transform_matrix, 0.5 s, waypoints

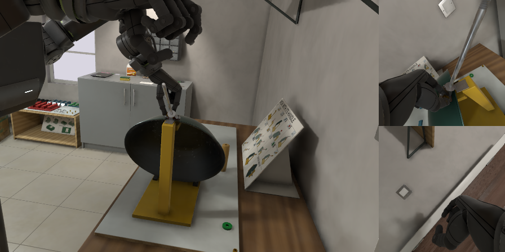R 601 -282 508, 64 0 -77, 77 0 64, 10, tips 14 23 90, 14 56 92, 5 36 62, -9 34 55, -18 33 50. L 508 99 314, -1 0 -100, -96 -27 1, 0, tips 12 -31 105, 14 -48 106, 6 -36 57, -8 -34 51, -18 -33 46. Base. Camera 661 -631 538, -12 94 -33, 99 15 8
right matrix: 0.001 0.770 0.639 0.601 1.000 -0.002 0.001 -0.282 0.002 0.639 -0.770 0.508; gripper: 0.010; thumb: 0.014 0.023 0.090; index: 0.014 0.056 0.092; middle: 0.005 0.036 0.062; ring: -0.009 0.034 0.055; little: -0.018 0.033 0.050
left matrix: 0.265 -0.964 -0.010 0.508 -0.964 -0.265 0.002 0.099 -0.005 0.009 -1.000 0.314; gripper: 0.000; thumb: 0.012 -0.031 0.105; index: 0.014 -0.048 0.106; middle: 0.006 -0.036 0.057; ring: -0.008 -0.034 0.051; little: -0.018 -0.033 0.046
base: 0.000 0.000 0.000

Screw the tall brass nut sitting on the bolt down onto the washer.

right matrix: 0.002 0.770 0.638 0.601 1.000 -0.002 -0.001 -0.282 0.001 0.638 -0.770 0.508; middle: 0.005 0.036 0.061; little: -0.018 0.033 0.049
left matrix: -0.133 -0.991 0.001 0.509 -0.991 0.133 0.001 0.100 -0.001 -0.001 -1.000 0.315; thumb: 0.014 -0.044 0.100; index: 0.016 -0.034 0.101; middle: 0.006 -0.038 0.053; ring: -0.008 -0.034 0.048; little: -0.017 -0.034 0.043
